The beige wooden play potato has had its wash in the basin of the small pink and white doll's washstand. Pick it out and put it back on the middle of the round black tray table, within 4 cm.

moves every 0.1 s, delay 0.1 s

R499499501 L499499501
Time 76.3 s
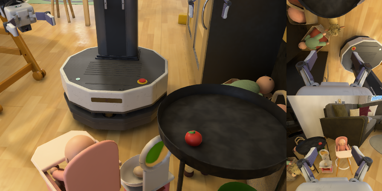C532 R425559434564507424424507436096e387478460 L554563473500600500400500507096e589440485

L499500498499500499500
L497502494497499498500
L494504489495497496500
L492507484493496495500
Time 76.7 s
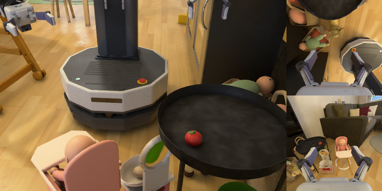C532 R425559434564507424424507436096e387478460 L553565470503600496400503505096e582438480

L489509480492496495500
L487511479491496495500
L484513477490495495500
L480515475490495496496
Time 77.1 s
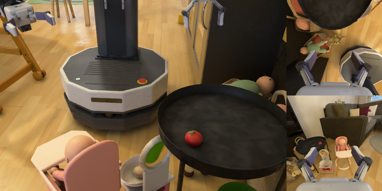C532 R425559434564507424424507436096e387478460 L548569463511599487401511498096e566439468

L475519472489494496500
L470523471487493496493
L466527471486492497500
L464528473487492499495
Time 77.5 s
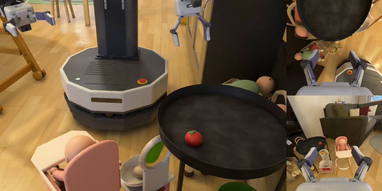C532 R425559434564507424423507436096e387478460 L535580449520594471403516485086e526451454

L463528474488492500500
R501499501 L463528475490492501495
L462528476491491502500
L461529477491491503495
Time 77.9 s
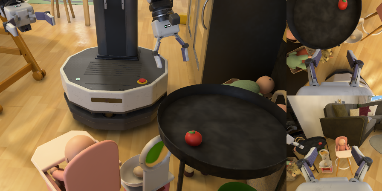C532 R425559434564507424424507436096e388478460 L520592438525589461405513470075e502466454

L461529477492491503500
L462529477492491503497
L464529475492490503500
L467531473492490502500
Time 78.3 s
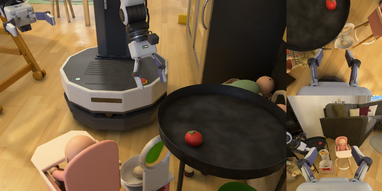C532 R425559434564507424423507436096e388478460 L503605428528585455410506456067e489480458

L474531471492490501500
L482529470492490500500
L491523473493492499500
L497516479494494498500
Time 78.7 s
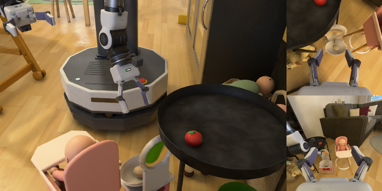C532 R425559434564507424423507436096e388478460 L495617418534581451417501444067e488494461

L501508487
L502502494498499499500
hold
L501499500
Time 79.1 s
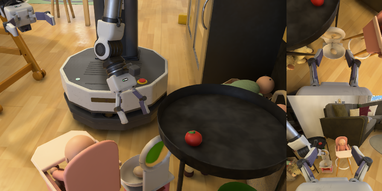C532 R425559434564507424424507436096e388478460 L495620413538578450419501441067e489504463

hold
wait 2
L502498501
hold
hold
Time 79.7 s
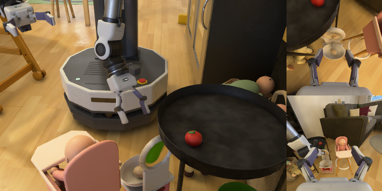C532 R425559434564507424424507436096e387478460 L495620413538578449419501441066e489503463

hold
R500501501 L501501501
R500506501e500508500 L501506501e501508500
R500513500e500515500 L501512501e501515500
R501519500e501520500 L500519501e501521500
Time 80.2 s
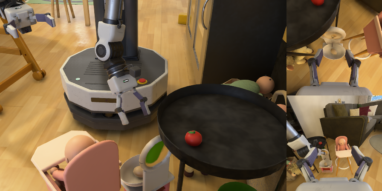C532 R425562434564507424424507436096e387481460 L495623413538578450419501441067e489506463

R501523500e501525500 L500523500e502527501
R501525501e501527500 L501526501e502529502
R500522501e500524500 L501522501e502525501
R500520501e500522500 L500520501e501523501
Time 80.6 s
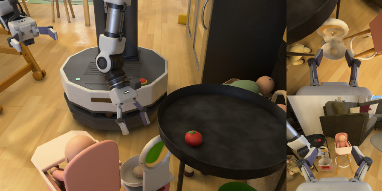C532 R425572434565507424424507436096e388491460 L495633413538578450419501441067e490517463

R500518501e500520500 L500518500e501521500
R501519501e500521500 L500519501e501522500
R501519500e500521500 L500519500e501522500
R500520500e500522500 L500520501e501523500
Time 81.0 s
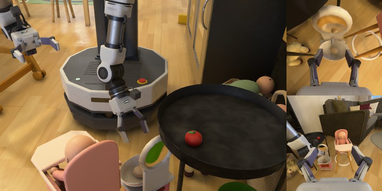C532 R425581434565507424424507436096e388500460 L495642413538578449419501441067e490526463

R500519501e500521500 L501519501e501522500
R500518501e500520500 L501518500e501521500
R501520501e501522500 L500520500e501522500
R501521500e500523500 L500521501e501523500
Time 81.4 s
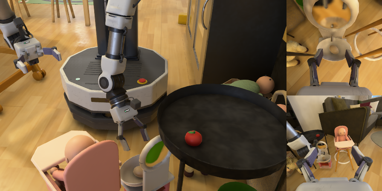C532 R425588434564507424424507436096e388506460 L495649413538578449419501441067e490532463

R500520500e500522500 L500520501e500522500
R500515501e499517500 L500515500e499517498
R500508501 L500508500
L501502501
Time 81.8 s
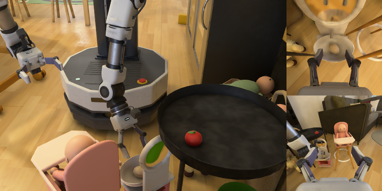C532 R425596434564507424424507436096e387515460 L495657413538578450419501441067e489541463

hold
hold
hold
hold
L503508497500500500497
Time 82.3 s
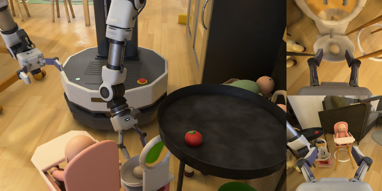C532 R425596434564507424424507436096e387515460 L495657413538578449419501441067e489541463

L506518493500500501496
L508525491
L507526491
L506525492
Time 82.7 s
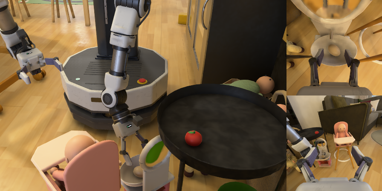C532 R425596434564507424424507436096e387515460 L498665410537578450420501441063e495553466

L505522494
L504516496
L502510498
L501504499
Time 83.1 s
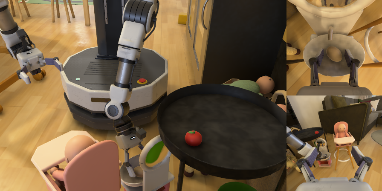C532 R425596434564507424424507436096e387515460 L500674407537578450420500441063e498564471

hold
hold
hold
hold
L500499501500500500460
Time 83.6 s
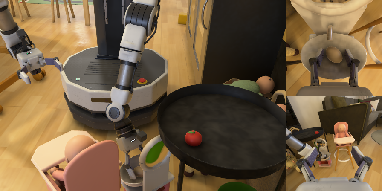C532 R425596434564507424424507436096e387515460 L500674407537578450419500441063e498565472

L500499501500500500460
L500499501500500500460
L501499501500500500490
L501499501500500500490
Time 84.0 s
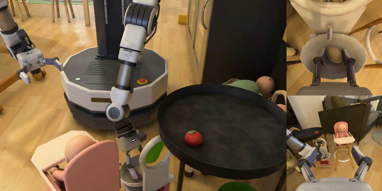C532 R425596434564507424424507436096e387515460 L500674407537578450419500441047e498565472

L501499501499500500490
hold
hold
hold
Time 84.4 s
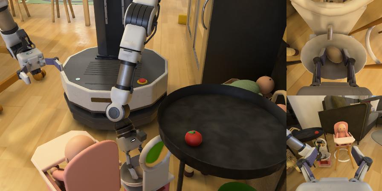C532 R425596434564507424424507436096e387515460 L500674407537578449419500441047e498565472

hold
L498492504
L496482507501500500500
L492469508
L491460509501501501500
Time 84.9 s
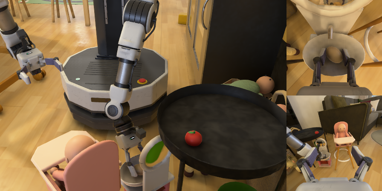C532 R425596434564507424424507436096e387515460 L498670409537578449419500441047e495555466

L491451504501503502500
L491445497502505504500
L494444491502506505500
L495443488502507505500
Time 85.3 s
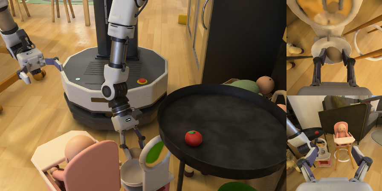C532 R425596434565507424424507436096e387515460 L494650409530580448416497446047e490529459

L496443486502507505500
L497443486501507504500
L497442487501507503500
L499442489501507503500
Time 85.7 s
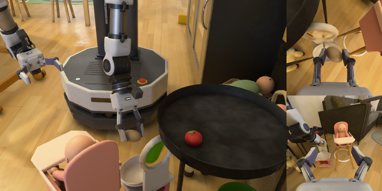C532 R425596434565507424424507436096e387515460 L492627404520582447411492455047e488505459

L506443491500507501500
L517447493499507500500
L533458496499506498500
L546470498499505497500
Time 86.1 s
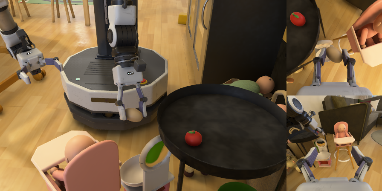C532 R425596434565507424424507436096e387515460 L495606400513583445407491464047e491489461

L553483499499504496500
L556493501499504496500
L558500501498503497500
L558505502498503497500
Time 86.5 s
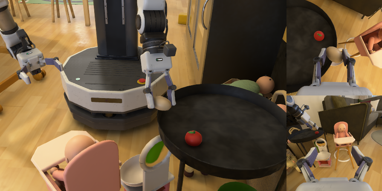C532 R425596434564507424424507436096e387515460 L519598399513581443404495471047e516480457

L556510503498503497500
L555513503498503497500
L553519501497503497500
L548524500497503497500
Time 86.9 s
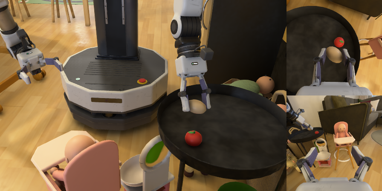C532 R425596434564507424424507436096e387515460 L542603400512579440403498476047e541486456

L536527500498502498500
L524526500498501498500
L512521501
L505514501
